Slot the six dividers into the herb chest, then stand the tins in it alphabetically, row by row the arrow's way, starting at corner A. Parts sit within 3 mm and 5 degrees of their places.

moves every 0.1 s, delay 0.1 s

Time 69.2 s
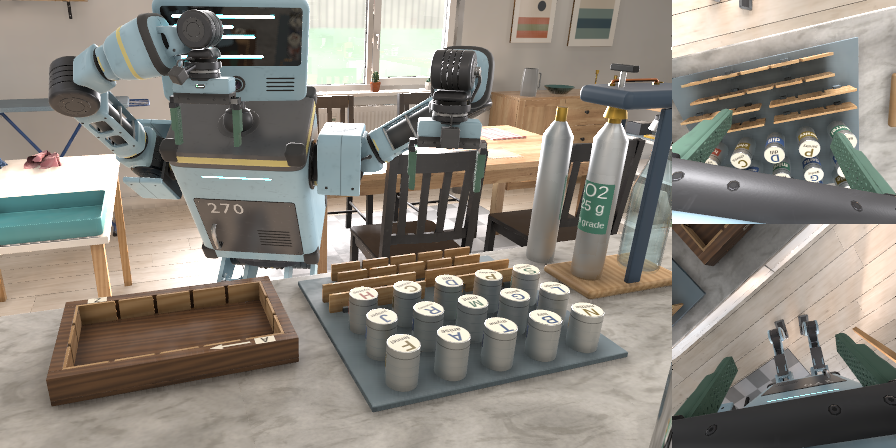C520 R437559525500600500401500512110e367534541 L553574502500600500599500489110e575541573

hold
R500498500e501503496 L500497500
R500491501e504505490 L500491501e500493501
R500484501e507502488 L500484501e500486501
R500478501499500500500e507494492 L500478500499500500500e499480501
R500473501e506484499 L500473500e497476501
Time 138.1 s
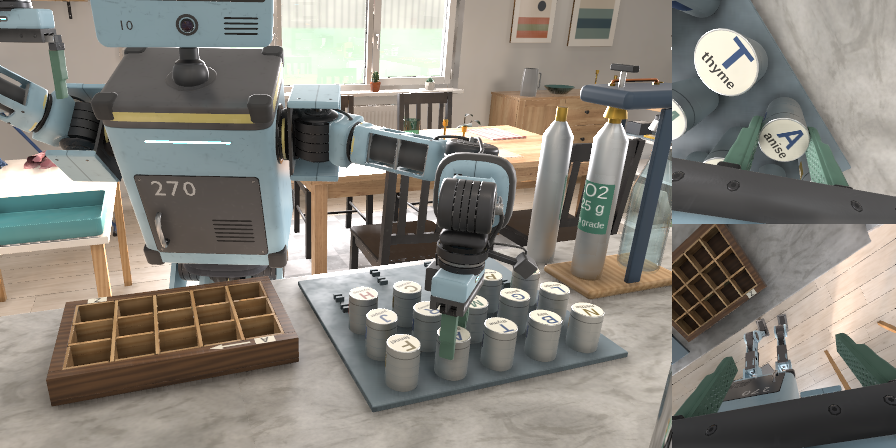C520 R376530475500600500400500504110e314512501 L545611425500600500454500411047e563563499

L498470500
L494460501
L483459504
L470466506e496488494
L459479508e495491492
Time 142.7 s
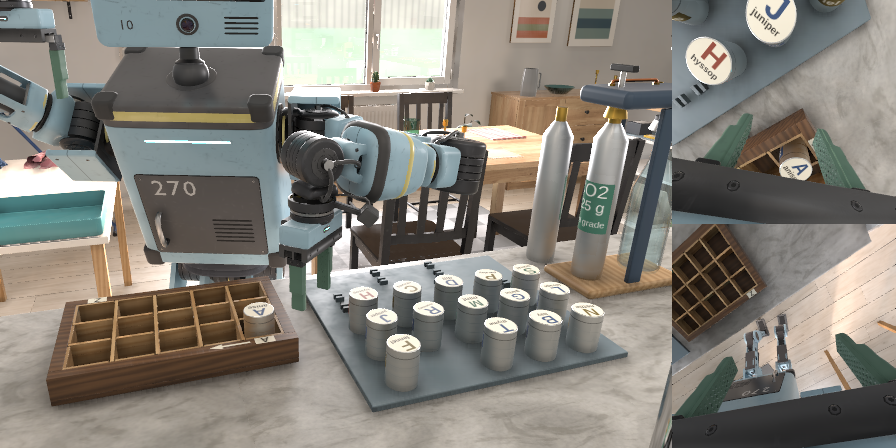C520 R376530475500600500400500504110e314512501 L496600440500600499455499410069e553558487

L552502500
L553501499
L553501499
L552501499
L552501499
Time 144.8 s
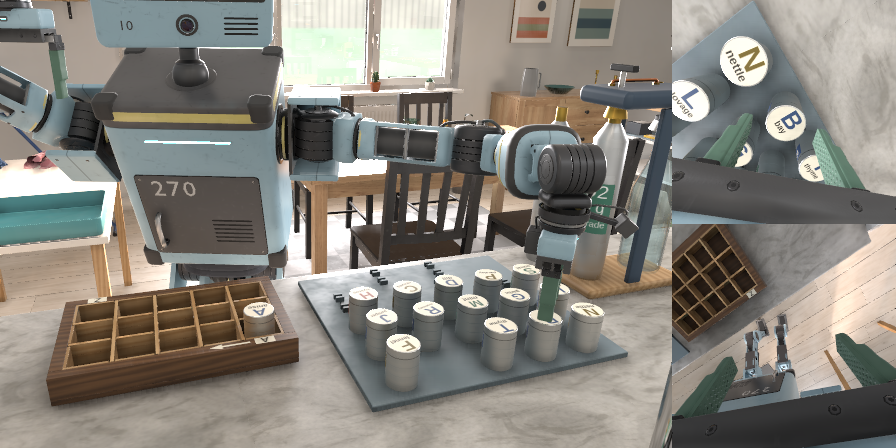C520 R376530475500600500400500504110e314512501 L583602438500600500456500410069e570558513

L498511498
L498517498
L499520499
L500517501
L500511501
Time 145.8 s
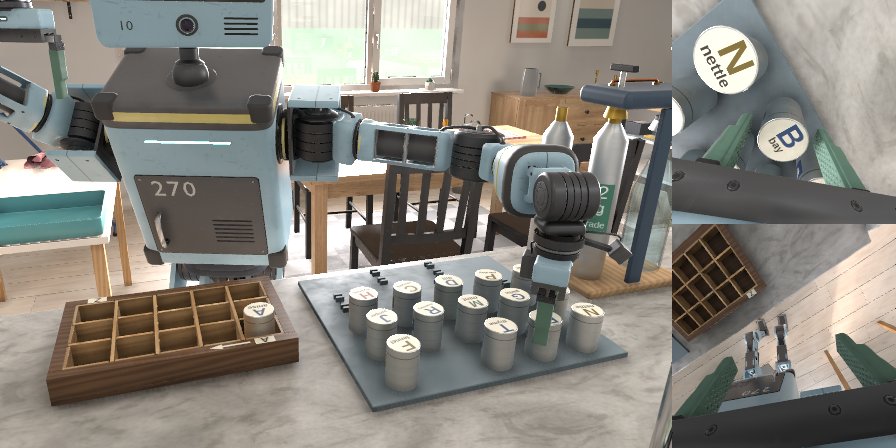C520 R376530475500600500400500504110e314512501 L583611437500600500456500410063e569560513

L500500500500500500500
hold
L500499500
L500492500
L500483500
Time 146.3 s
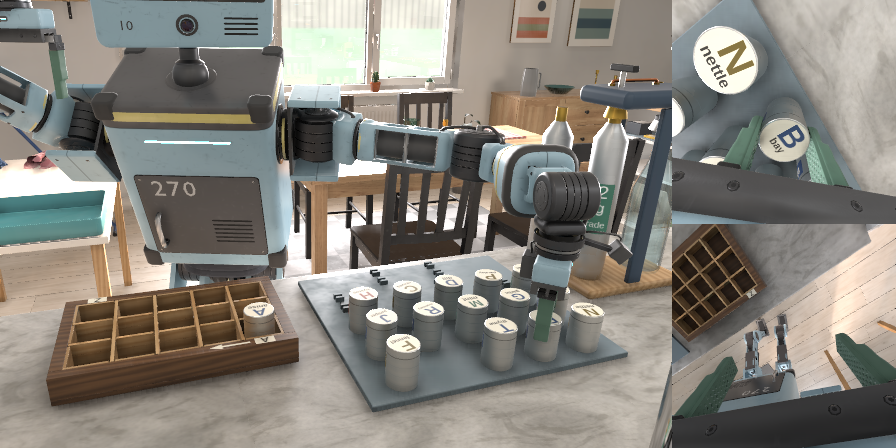C520 R376530475500600500400500504110e314512501 L583611437500600501456501410047e569560513

L497469500
L492458500e499487497
L479458499
L466466499
L456481499
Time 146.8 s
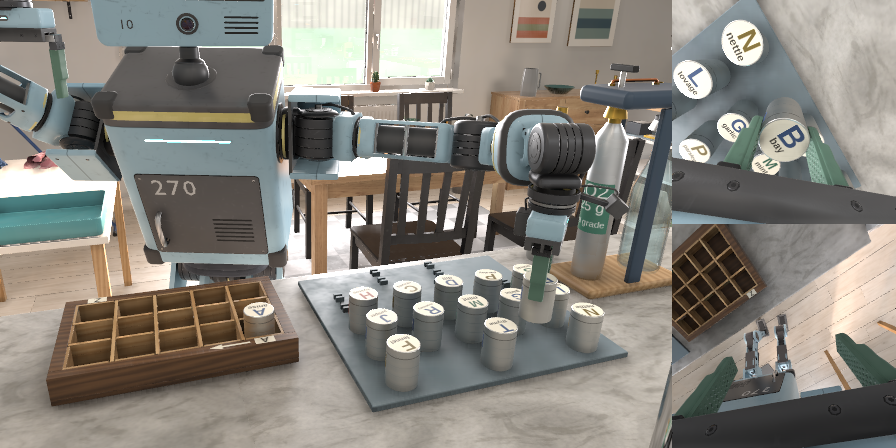C520 R376530475500600500400500504110e314512501 L574591437500600500456500410047e569555511

L450493499
L447499499
L447501498
L447501498e495498488
L447501499
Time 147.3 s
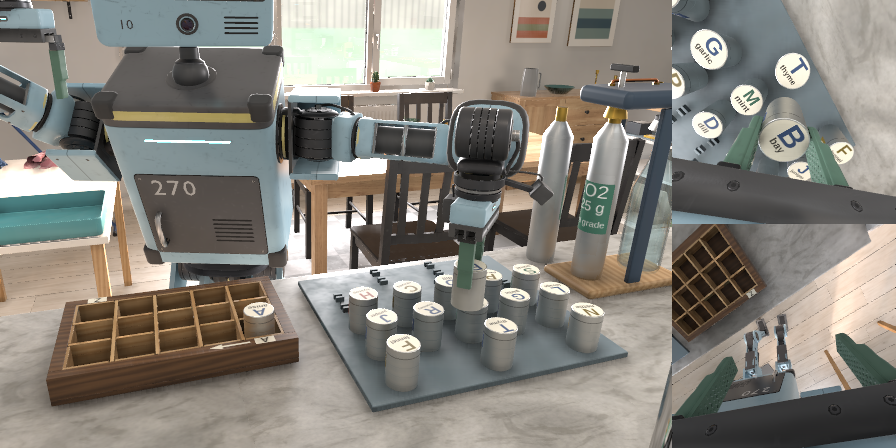C520 R376530475500600500400500504110e314512501 L546590437501600500456500410047e567555508

L447500499
L447501499
L447502499
L447501498
L447500498e483497475
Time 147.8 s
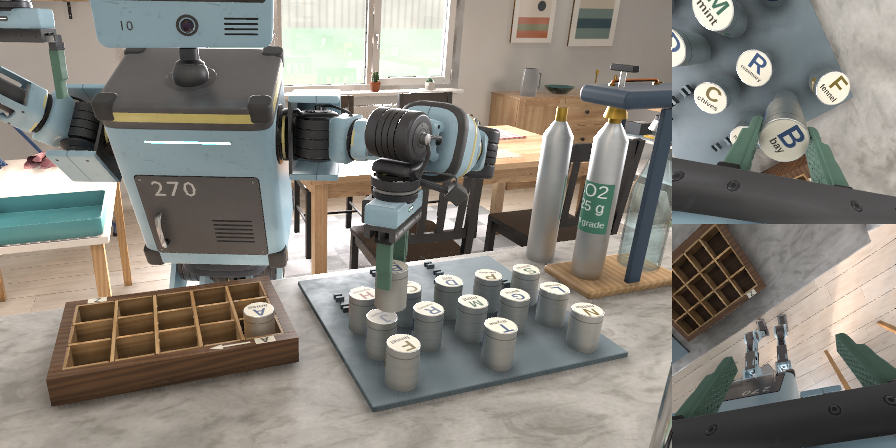C520 R376530475500600500400500504110e314512501 L517590436500600500456500410047e561556496

L447501499e481497474
L447501499e478497473
L448502498
L448499498
L447501499
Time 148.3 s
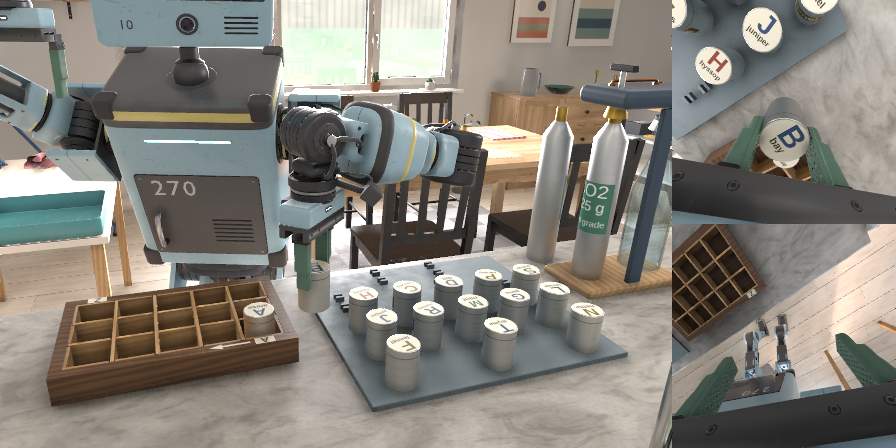C520 R376530475500600500400500504110e314512501 L488591436501600500456501410047e547554481

L447500499
L448501498e465496475
L454501499
L461500499
L473500499
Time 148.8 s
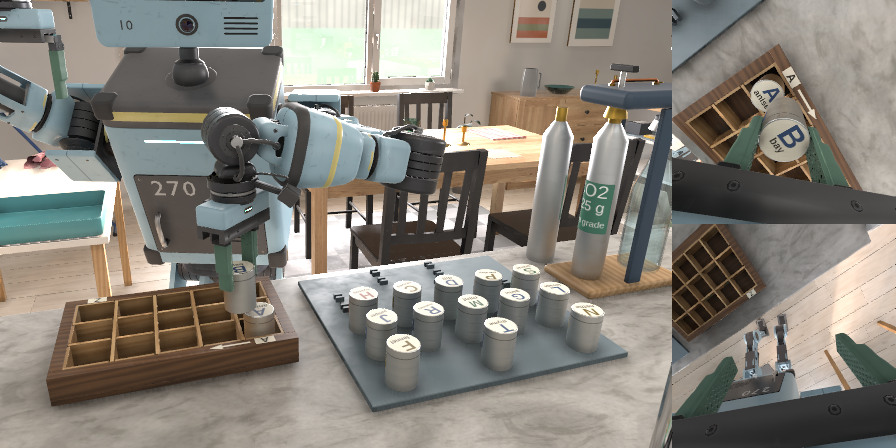C520 R376530475500600500400500504110e314512501 L462591436501600500456501410047e529553469

L483501500
L493501500
L498500500
hold
hold
L500507500
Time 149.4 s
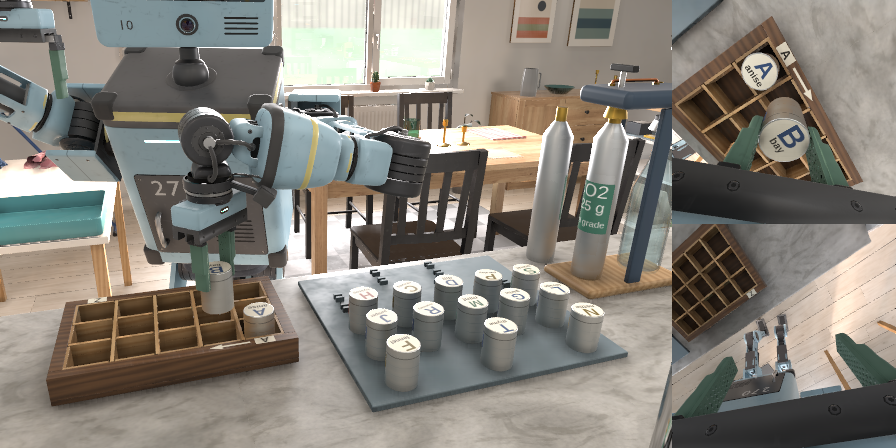C520 R376530475500600500400500504110e314512501 L457591436500600500456500410047e525553467

L501517500499500500500
L501528500
L500533500
L500533500
L500527500e503510502
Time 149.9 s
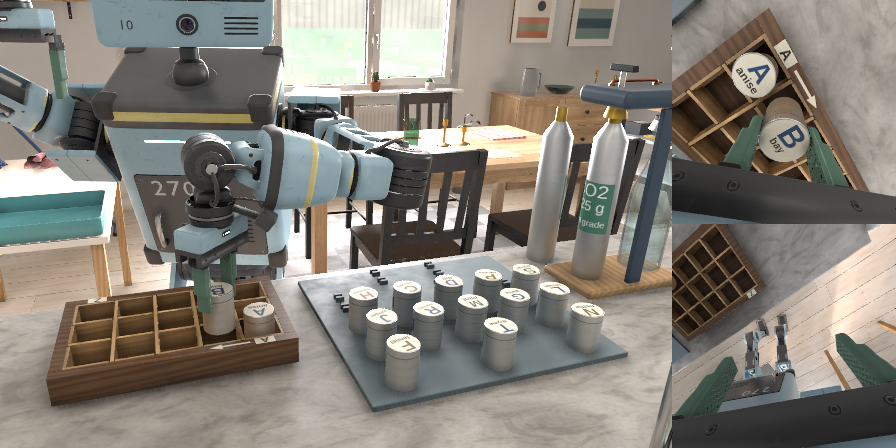C520 R376530475500600500400500504110e314512501 L457602436501600499456500410047e526559467

L500519500
L500511500
hold
L500501500
hold
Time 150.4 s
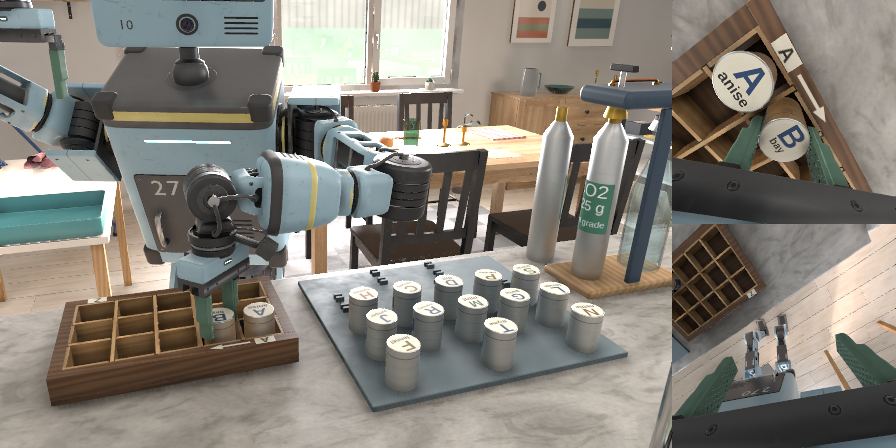C520 R376530475500600500400500504110e314512501 L457611436501600499456499410047e527563468

hold
L500500501500500500512
hold
hold
hold
L500491499500500500510
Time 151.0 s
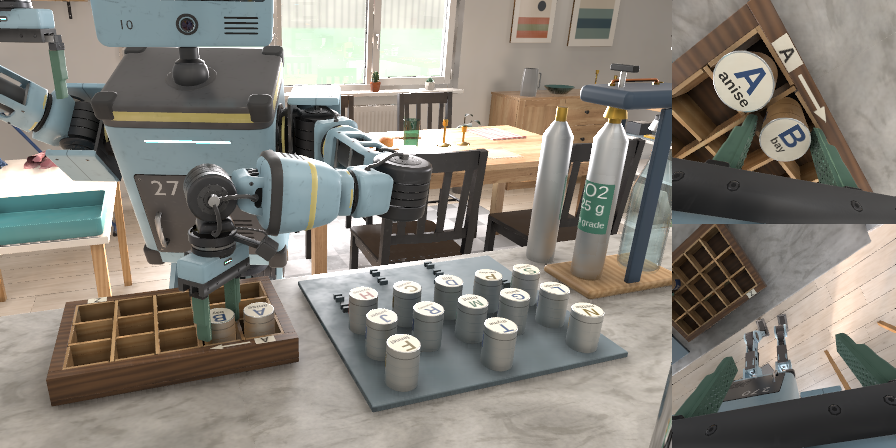C520 R376530475500600500400500504110e314512501 L457611436500600499456499410059e527563468

L501476499
L509470503500499500500
L523476509500496500500
L537486514500494500500
L547494516500494500500
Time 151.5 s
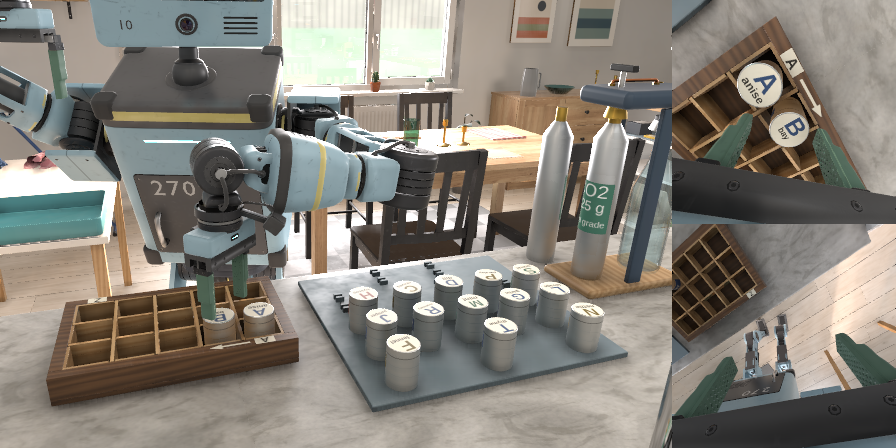C520 R376530475501600500400500504110e314512501 L462601437500600499458499409069e531559470

L551500518501494500500e543499532
L551502518501494500500e541498535
L551502518500494500500
L551502519500494500500
L551501519501494500500
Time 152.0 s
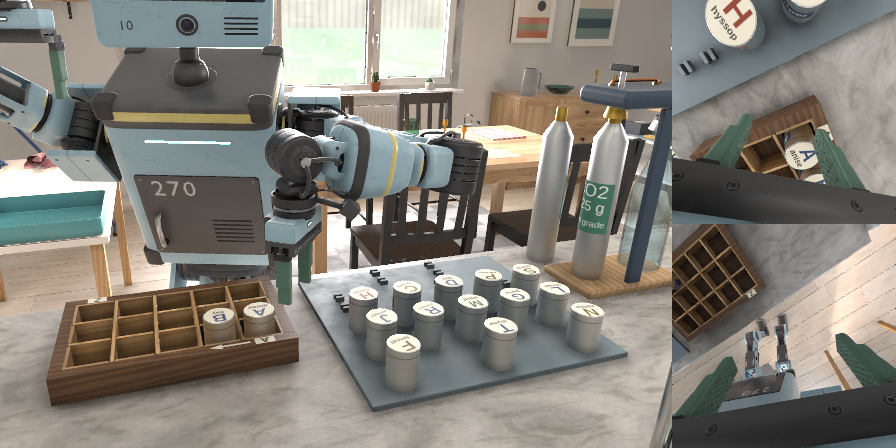C520 R376530475500600500400500504110e314512501 L492600447500600499470499405069e557558492

L551502518501493499500
L551502518500493499500
L551501518500494500500
L548501517501495500500
L543501515501495500500
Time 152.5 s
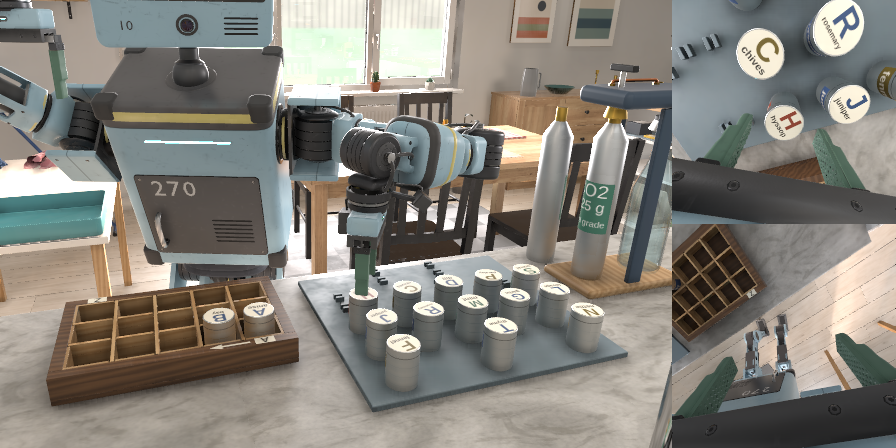C520 R376530475500600500400500504110e314512501 L517601456500600499481499402069e569558512

L533501512500496499500
L521501508500497499500
L511501504
hold
hold
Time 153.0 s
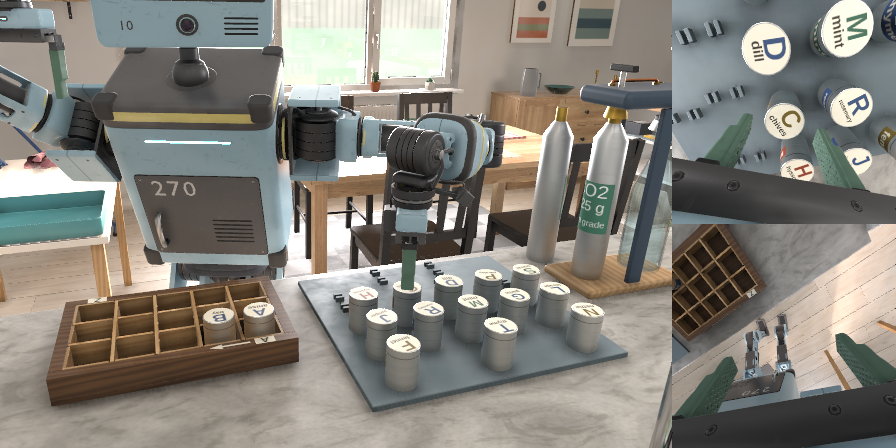C520 R376530475500600500400500504110e314512501 L533602462500600500487500401069e574557526

hold
L499505500
L499511499
L499517499500499500500
L499521499
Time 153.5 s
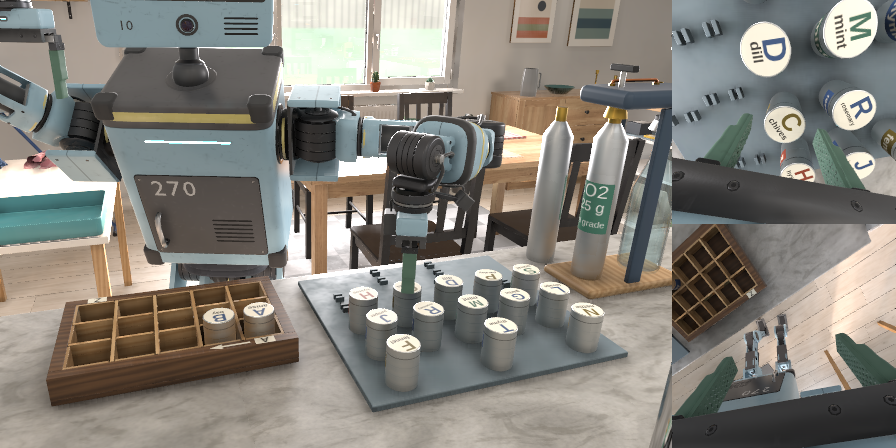C520 R376530475500600500400500504110e314512501 L533604461500600500487500401069e574557526

L500517500
L500511500
L500505500
hold
hold
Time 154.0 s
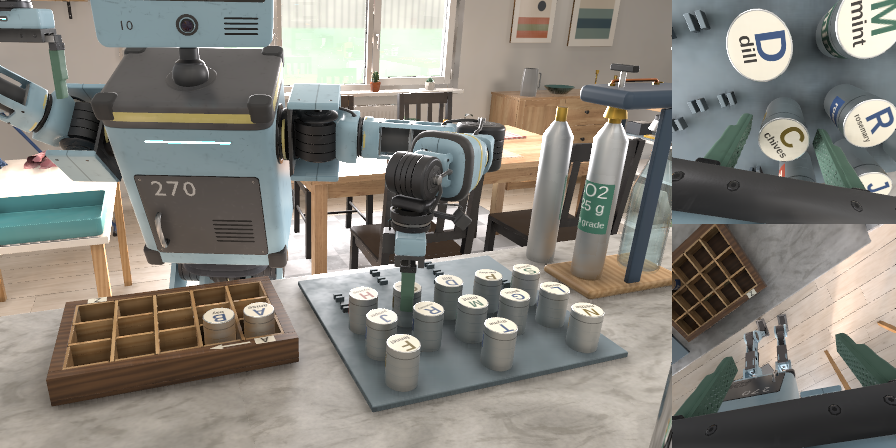C520 R376530475500600500400500504110e314512501 L532612461500600500488500401069e574559526

L500500500500500500470
hold
hold
hold
hold
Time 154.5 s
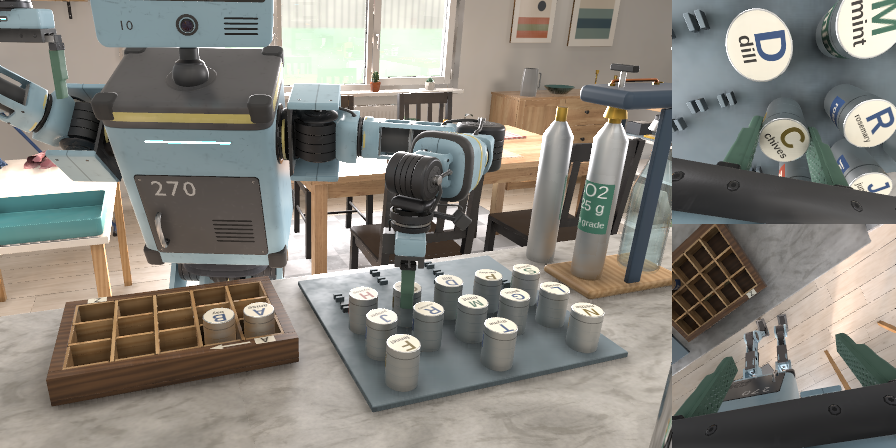C520 R376530475500600500400500504110e314512501 L532612461500600500488500401047e574559526

hold
L500498500
L500492500500500500490
L500482500
L497467499500502500500
L492456497500504500500
L478459492500506500500e494492474
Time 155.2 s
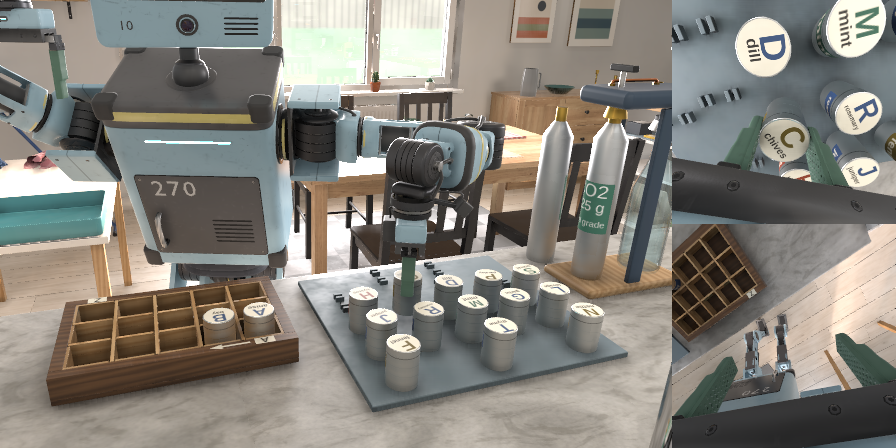C520 R376530475500600500400500504110e314512501 L532603461500600500487500401047e573558525

L465469487500506500500e490492464
L455482483500506500500e485495456
L450495482500505500500e481497454
L448500482500505500500
L448501482500505500500
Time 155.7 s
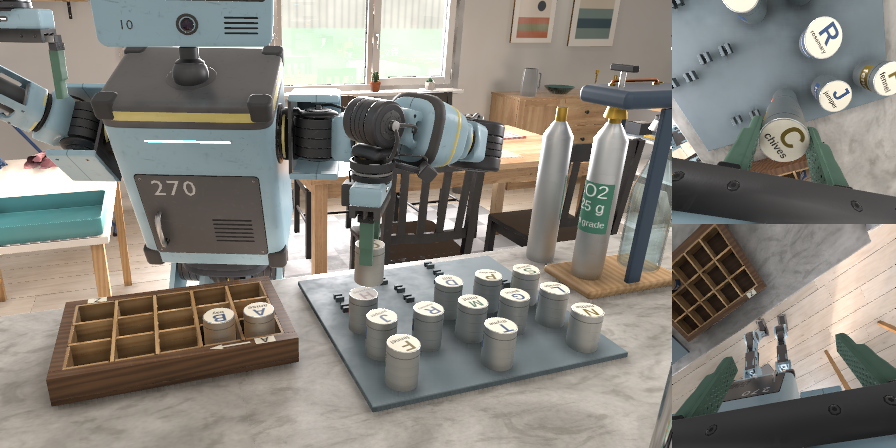C520 R376530475500600500400500504110e314512501 L513589454500600500476500403047e566555506

L449502481500505501500
L449502481500504501500
L448502482500504500500
L448501482500505500500e461496463
L449501482499505501500e461495468
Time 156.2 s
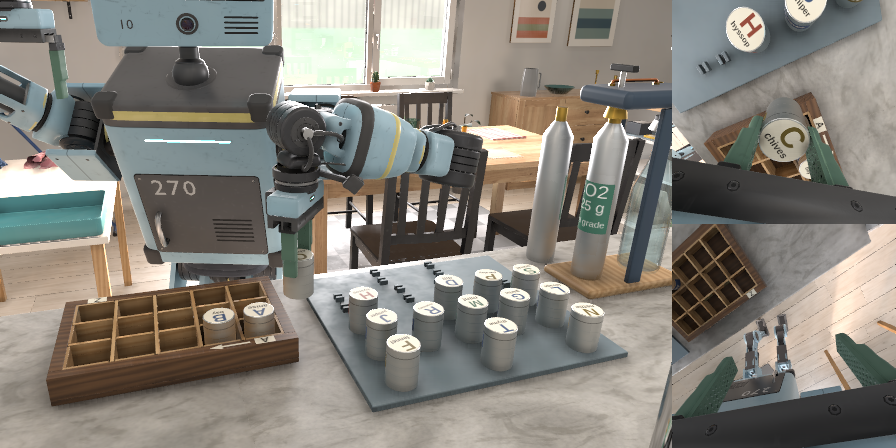C520 R376530475500600500400500504110e314512501 L484590445501600500468500405047e548555482

L449501482499505501500e457496470
L449501481500505500500
L450501482500504500500
L454501484499504500500
L461501486499504501500
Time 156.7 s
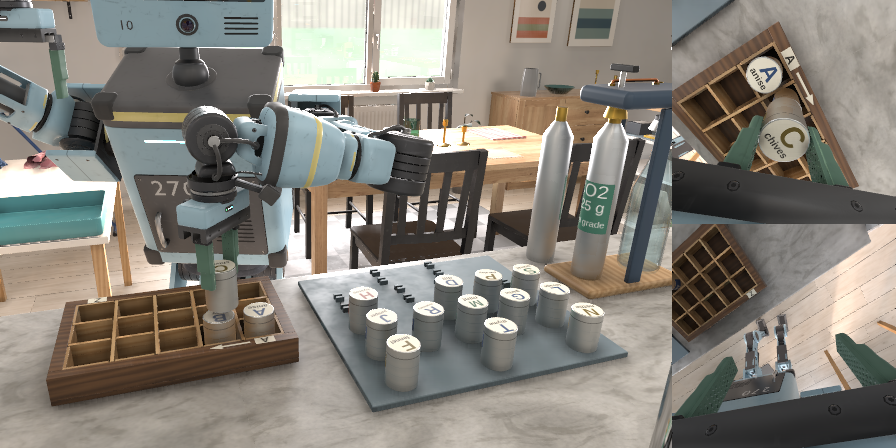C520 R376530475500600500400500504110e314512501 L456591435501600500460501409047e524553466

L472501490
L484500494500501500500
L493500497
hold
hold
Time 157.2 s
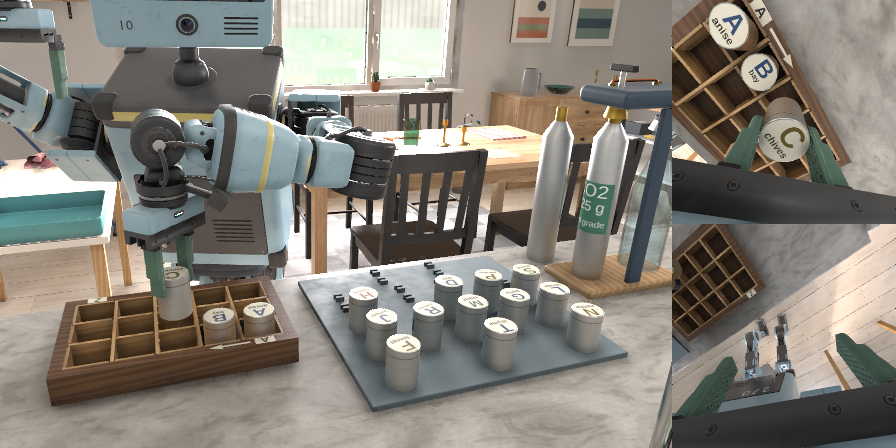C520 R376530475500600500400500504110e314512501 L443591430501600500456500410047e511553462

hold
L500508501
L501517502
L501527501500501500500e505511501
L500533500
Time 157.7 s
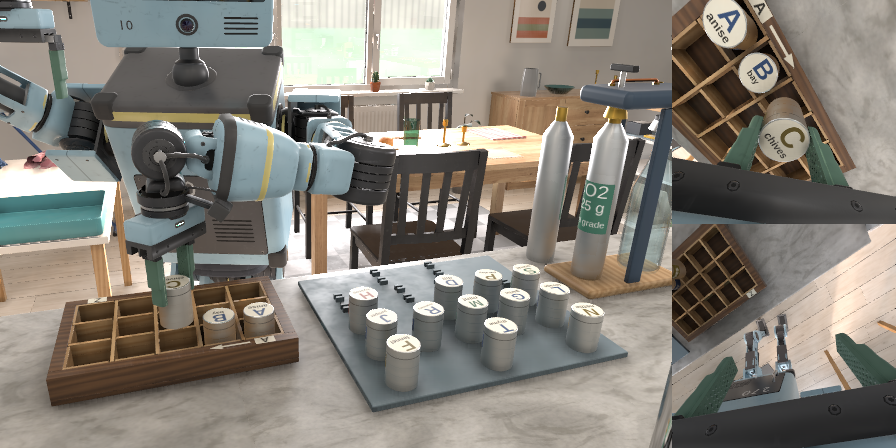C520 R376530475500600500400500504110e314512501 L443598431501600500455500411047e512556462

L500533500
L500528500
L500519500
L500511500
L500505500
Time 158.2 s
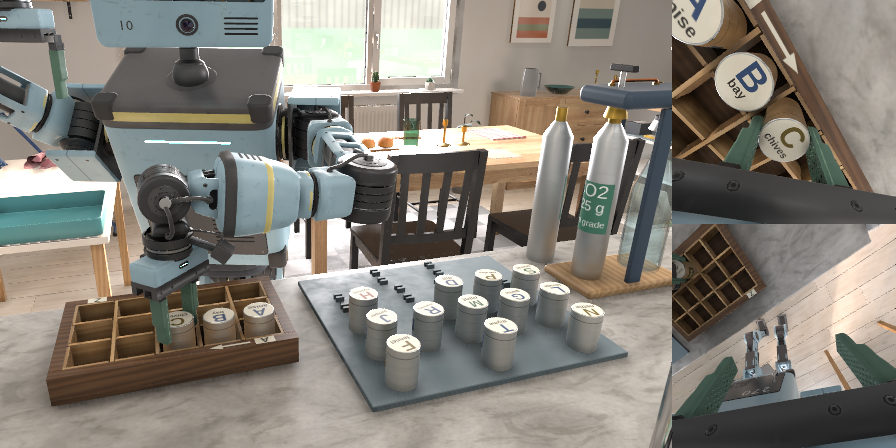C520 R376530475500600500400500504110e314512501 L443611431501600500455500411047e512563463

hold
hold
L500500500500500500512
hold
hold
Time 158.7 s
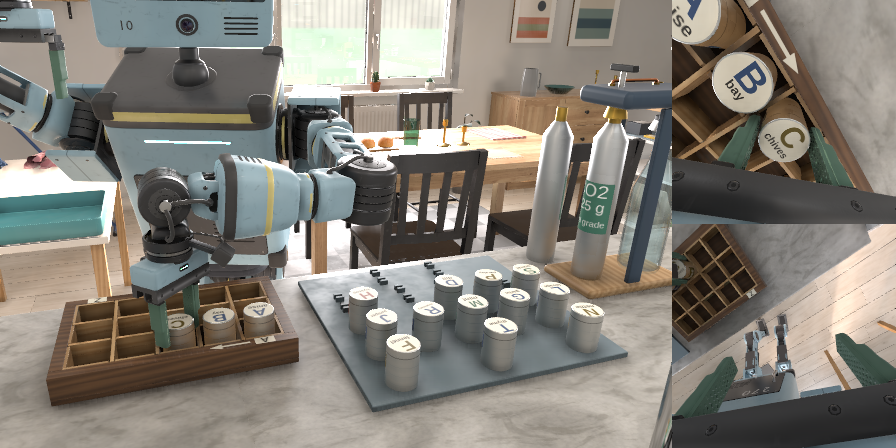C520 R376530475500600500400500504110e314512501 L443611431501600499455500411058e512563463

hold
L500491500500500501510
L500477500
L508470503500500500500
L523475509e521485506
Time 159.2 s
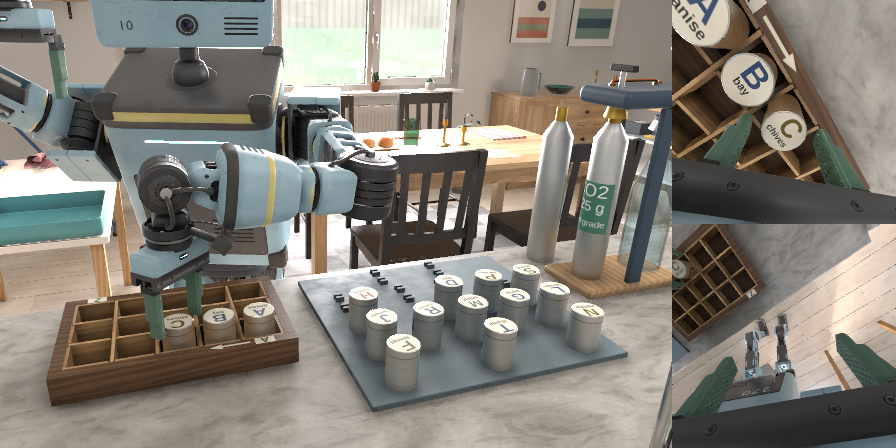C520 R376530475500600500400500504110e314512501 L443605431500600499455499411069e513561463

L538485513500501500500
L547494516500502500500
L551499518
L551501518500501500500
L551502518500502500500
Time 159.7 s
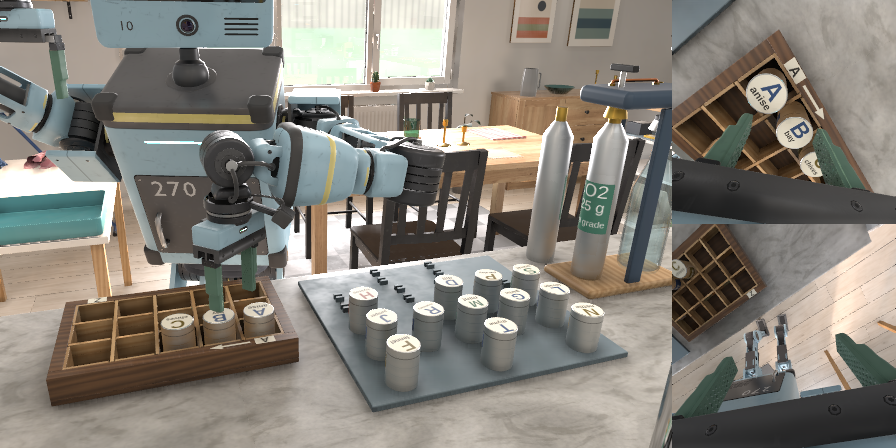C520 R376530475500600500400500504110e314512501 L466600439500600499453499412069e532558470

L551502518e541499533
L551501518501501499500e539497536
L551501518501501499500e537499539
L551501518500502500500e534500542
L551501518500502500500e531500544
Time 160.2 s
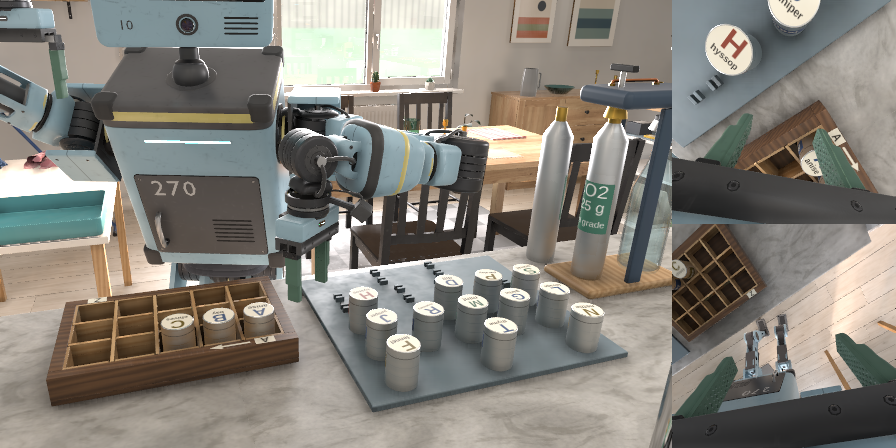C520 R376530475500600500400500504110e314512501 L497601449500600499450499413069e559558494

L551501518e526498544
L551502519501501499500
L551501519
L551501518500502500500
L551501518500502500500
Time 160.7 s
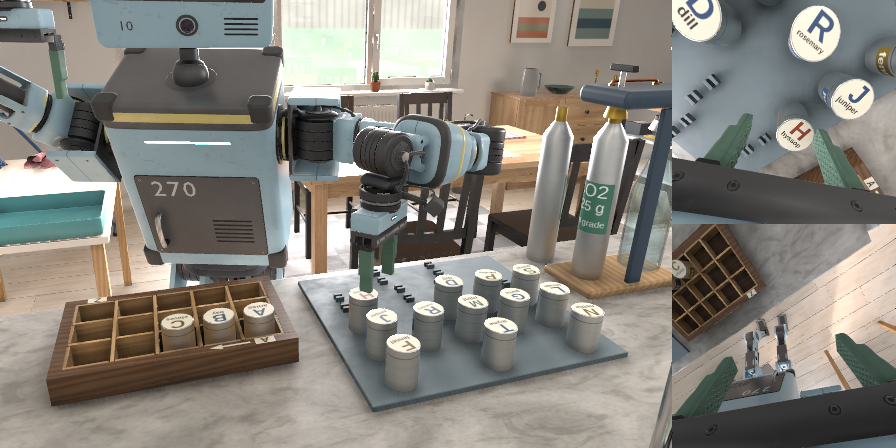C520 R376530475500600500400500504110e314512501 L522601458500600500449500414069e570558514

L551501518
L547501517500501499500
L542501515
L533501511501501500500
L522500507
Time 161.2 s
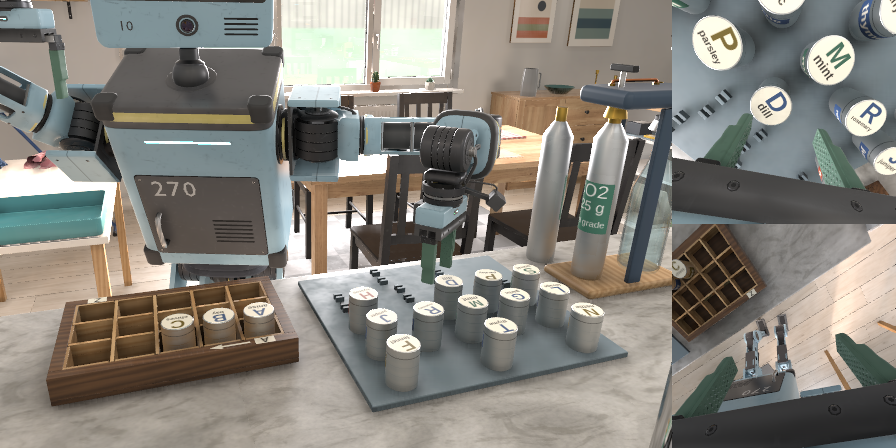C520 R376530475500600500400500504110e314512501 L549602467500600500446500416069e575556539

L512500504
hold
hold
hold
hold
L499505499499499499500
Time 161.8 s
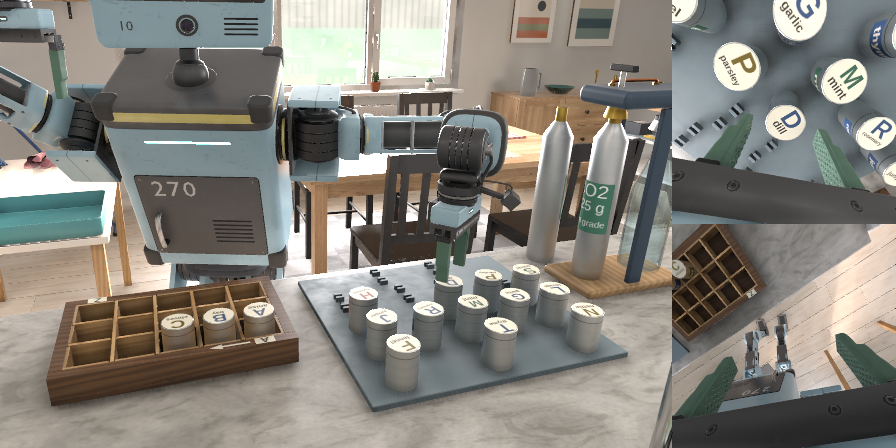C520 R376530475500600500400500504110e314512501 L552602468500600500446500416069e575555541

L499511499499498499500
L499517499
L500520499
L500517500
L500511500
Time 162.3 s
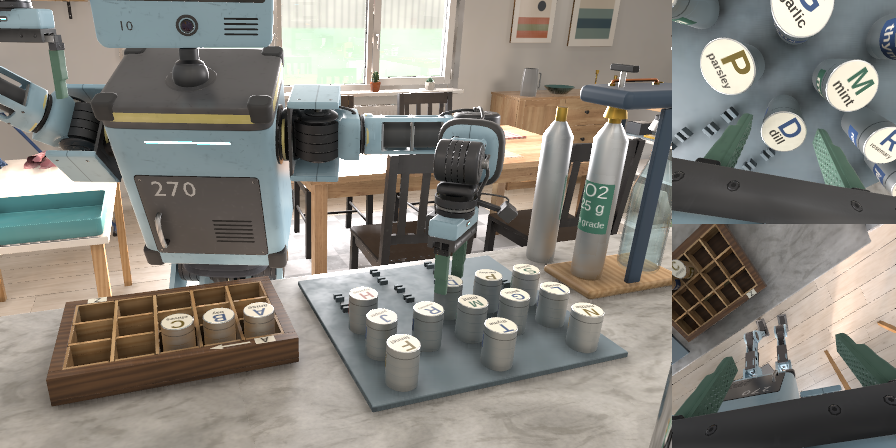C520 R376530475500600500400500504110e314512501 L552610468501600500448500415069e575556541

hold
L500501500
L500500500500500500470
hold
hold
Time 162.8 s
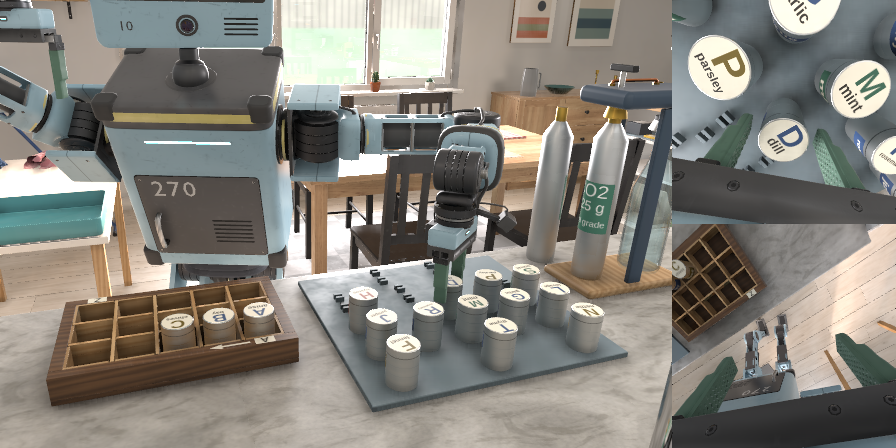C520 R376530475500600500400500504110e314512501 L552611468501600499448500415056e575556541

hold
L500499500
L500492500
L499482500
L497467499
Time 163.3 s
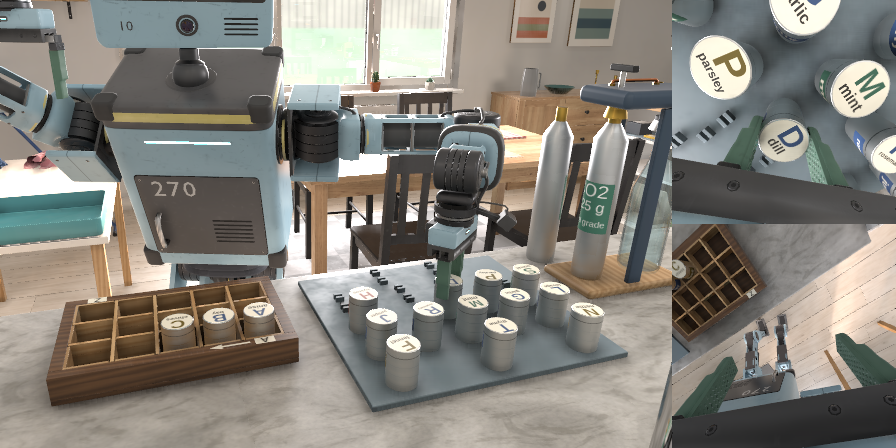C520 R376530475500600500400500504110e314512501 L552609468501600499448500415047e575555541

L492456497500499500500
L478459492
L465469487501499500500
L455483484501499500500
L451494482500499500500e493498457
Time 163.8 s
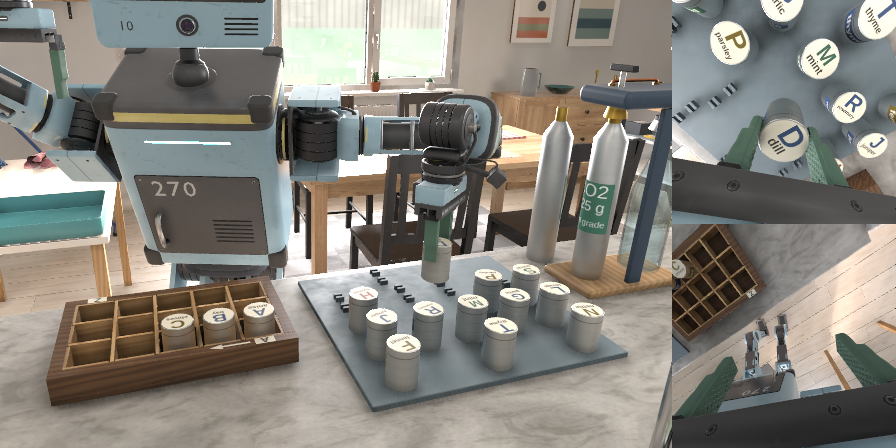C520 R376530475500600500400500504110e314512501 L543591465501600500449500414047e575556532

L449500482500499501500
L448500482499499501500
L448502482500499500500
L449501481500499500500
L449501481500499501500
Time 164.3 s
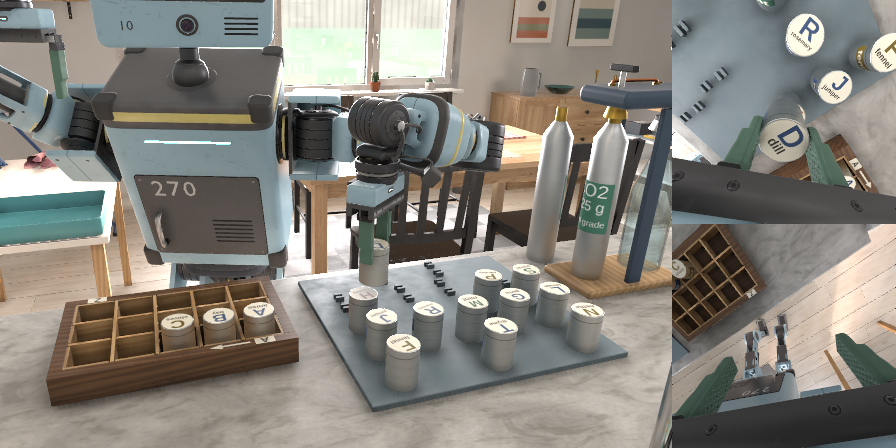C520 R376530475500600500400500504110e314512501 L515590455501600500450500413047e567555507

L449501482500499501500e472497457
L449501482
L448500482499499500500
L448501482
L449501481500499500500
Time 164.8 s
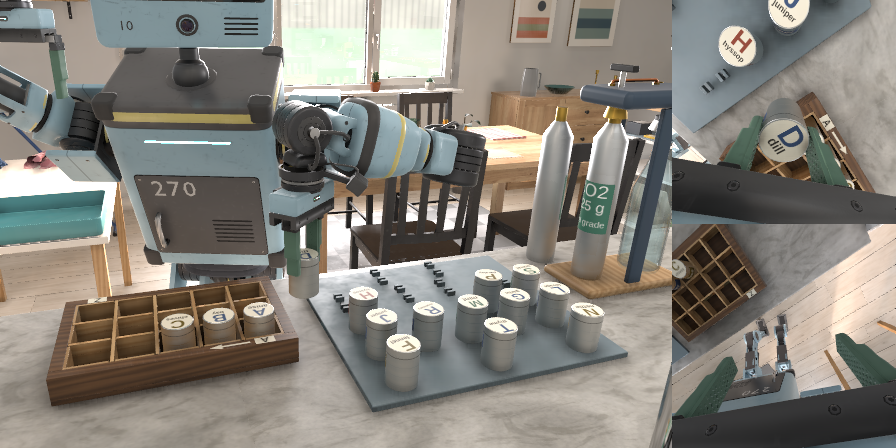C520 R376530475500600500400500504110e314512501 L486590446501600500452500412047e550555484

L449501482500499501500e458496469
L449501482e457495473
L449500482499499500500e454496475
L449501482e452497478
L449501482500499500500e452497482
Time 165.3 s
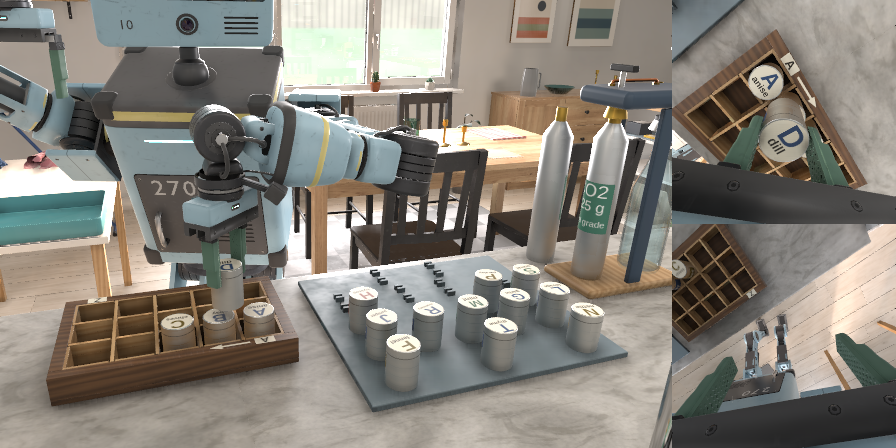C520 R376530475500600500400500504110e314512501 L455591435501600500454500411047e520553465

L449500482500499501500e452496486
L454502484
L461501486
L473500490499499500500
L484500494
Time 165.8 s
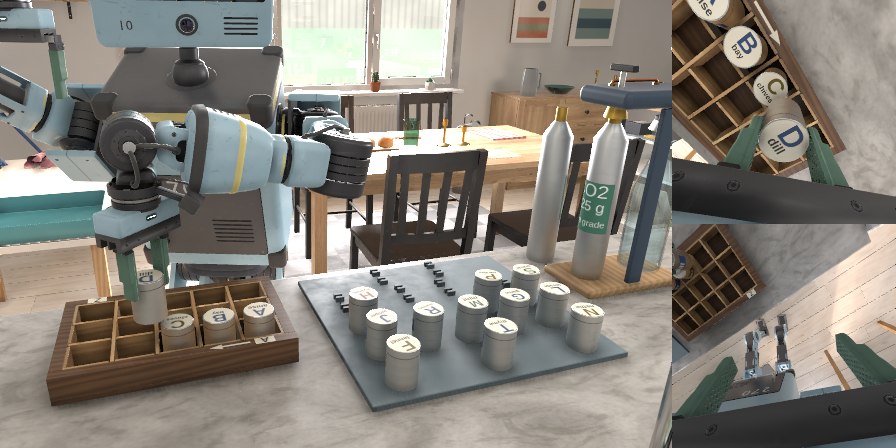C520 R376530475500600500400500504110e314512501 L432591427501600500455500411047e500552460

L493500497
hold
hold
hold
L501507500
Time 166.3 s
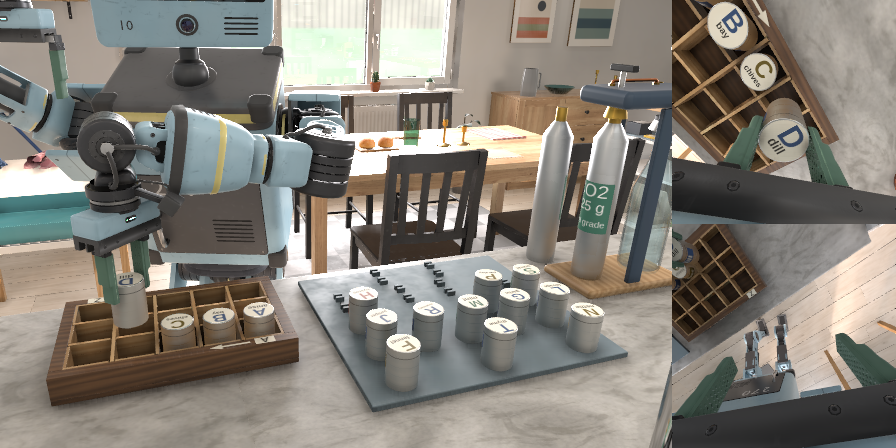C520 R376530475500600500400500504110e314512501 L428591426501600499456499410047e495551460

L501516500501500501500
L501527500
L500534499
L500533500
L500527500e502511500
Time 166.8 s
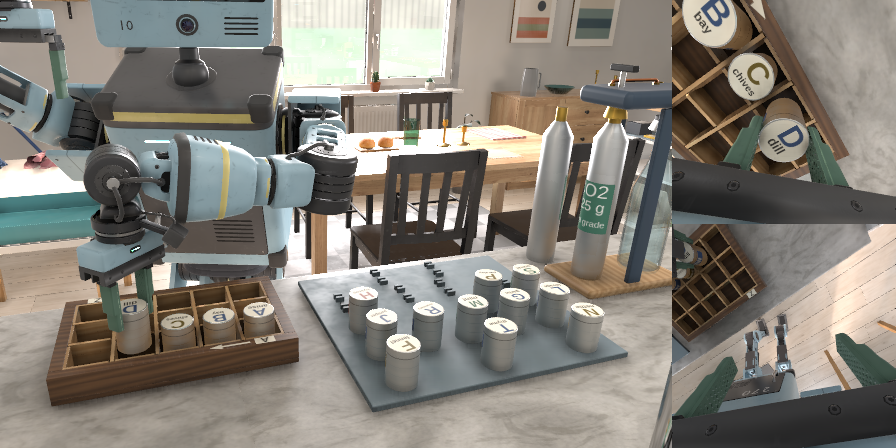C520 R376530475500600500400500504110e314512501 L428606425500600500456500410047e497560460

L500518500
L500511500
hold
L500502500
hold
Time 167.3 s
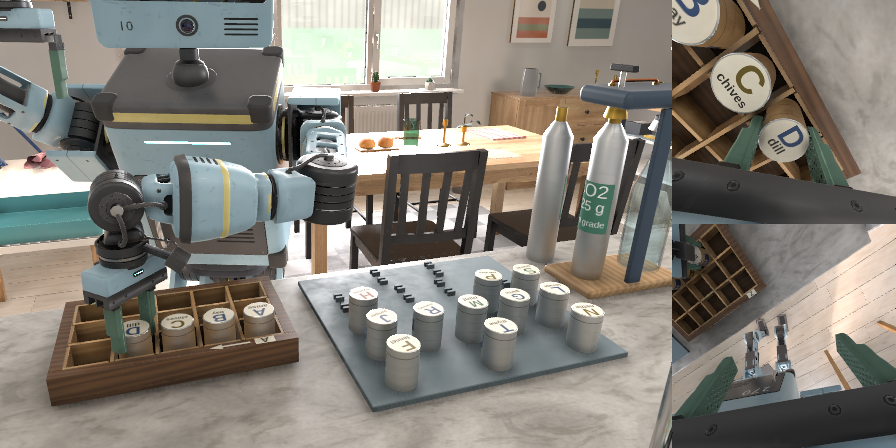C520 R376530475500600500400500504110e314512501 L428611425500600500456500410047e497562460

hold
L500501500500500500512
L500500500
hold
hold
L500491500500500500510
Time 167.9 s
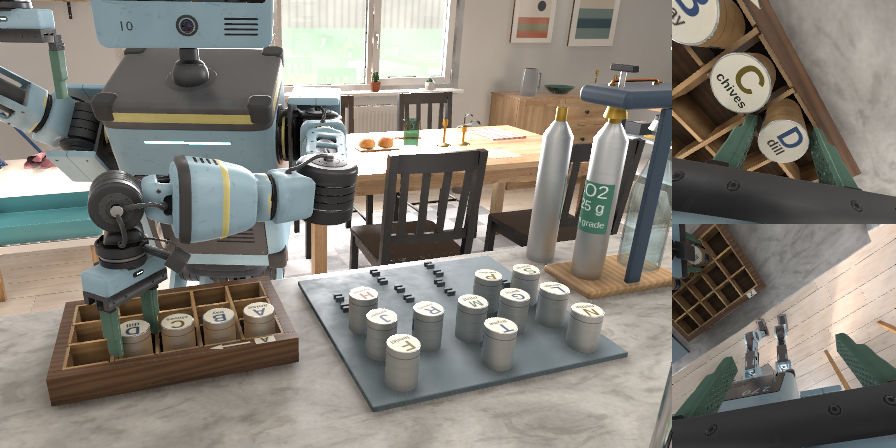C520 R376530475500600500400500504110e314512501 L428611425500600500456500410059e497562460

L500477500
L508470500
L523475499500498500500
L538486497500497500500
L548495497500497500500e541497508
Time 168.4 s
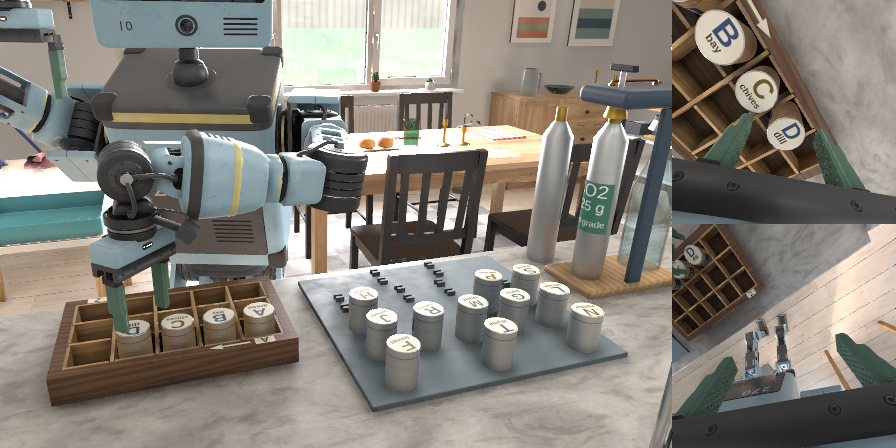C520 R376530475500600500400500504110e314512501 L437600425500600499458500409069e505557461

L551500497500497500500e543499511
L552501497500497500500e542501513
L552502497501497500500e539502514
L552502497500497500500
L551501496500497499500
